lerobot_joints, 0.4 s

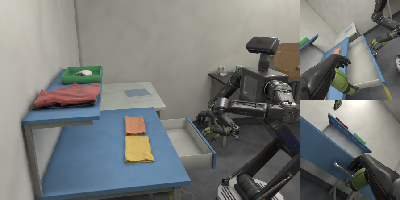R joints 31 24 -108 103 -62 -100 107, 363 -43 733, 78 -1 -62, 62 1 78, 30, tips 15 24 124, 21 70 125, 4 70 125, -13 70 121, -27 72 109. L joints 87 66 -85 94 127 -62 -57, 478 248 965, 5 -18 -98, -25 95 -18, 78, tips 15 0 125, 21 -93 126, 4 -93 125, -13 -94 122, -28 -95 107. Torso joints 378. Base. Camera 985 1529 1574, -14 -94 -31, -99 15 -1
{"right_j1.pos": 31.1, "right_j2.pos": 23.6, "right_j3.pos": -108.3, "right_j4.pos": 103.5, "right_j5.pos": -61.6, "right_j6.pos": -100.4, "right_j7.pos": 106.9, "right_grip.pos": 32, "right_thumb_x.pos": 14.9, "right_thumb_y.pos": 24.4, "right_thumb_z.pos": 123.8, "right_index_x.pos": 20.6, "right_index_y.pos": 69.7, "right_index_z.pos": 124.9, "right_middle_x.pos": 3.9, "right_middle_y.pos": 69.7, "right_middle_z.pos": 125.2, "right_ring_x.pos": -12.9, "right_ring_y.pos": 70.3, "right_ring_z.pos": 121.4, "right_little_x.pos": -27.3, "right_little_y.pos": 72.5, "right_little_z.pos": 108.9, "left_j1.pos": 86.9, "left_j2.pos": 66.3, "left_j3.pos": -85.1, "left_j4.pos": 94.0, "left_j5.pos": 126.8, "left_j6.pos": -61.7, "left_j7.pos": -57.0, "left_grip.pos": 81, "left_thumb_x.pos": 14.8, "left_thumb_y.pos": -0.1, "left_thumb_z.pos": 124.7, "left_index_x.pos": 21.5, "left_index_y.pos": -93.1, "left_index_z.pos": 125.9, "left_middle_x.pos": 3.6, "left_middle_y.pos": -93.3, "left_middle_z.pos": 125.3, "left_ring_x.pos": -12.5, "left_ring_y.pos": -93.8, "left_ring_z.pos": 121.9, "left_little_x.pos": -27.8, "left_little_y.pos": -95.1, "left_little_z.pos": 107.0, "t1.pos": 377.6, "forward.pos": 0.0, "left.pos": 0.0, "turn_left.pos": 0.0}

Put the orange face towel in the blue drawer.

{"right_j1.pos": 33.2, "right_j2.pos": 32.1, "right_j3.pos": -104.1, "right_j4.pos": 122.5, "right_j5.pos": -57.7, "right_j6.pos": -96.3, "right_j7.pos": 95.4, "right_grip.pos": 43, "right_thumb_x.pos": 14.8, "right_thumb_y.pos": 18.7, "right_thumb_z.pos": 123.8, "right_index_x.pos": 20.6, "right_index_y.pos": 75.5, "right_index_z.pos": 124.9, "right_middle_x.pos": 3.9, "right_middle_y.pos": 75.4, "right_middle_z.pos": 125.2, "right_ring_x.pos": -12.9, "right_ring_y.pos": 76.0, "right_ring_z.pos": 121.4, "right_little_x.pos": -27.2, "right_little_y.pos": 78.0, "right_little_z.pos": 108.9, "left_j1.pos": 86.9, "left_j2.pos": 66.2, "left_j3.pos": -85.1, "left_j4.pos": 93.9, "left_j5.pos": 126.9, "left_j6.pos": -61.8, "left_j7.pos": -57.0, "left_grip.pos": 81, "left_thumb_x.pos": 14.9, "left_thumb_y.pos": -0.1, "left_thumb_z.pos": 124.7, "left_index_x.pos": 21.5, "left_index_y.pos": -92.6, "left_index_z.pos": 125.8, "left_middle_x.pos": 3.7, "left_middle_y.pos": -92.8, "left_middle_z.pos": 125.3, "left_ring_x.pos": -12.5, "left_ring_y.pos": -93.4, "left_ring_z.pos": 121.8, "left_little_x.pos": -27.6, "left_little_y.pos": -94.6, "left_little_z.pos": 107.3, "t1.pos": 377.3, "forward.pos": 0.2, "left.pos": -0.1, "turn_left.pos": 0.0}
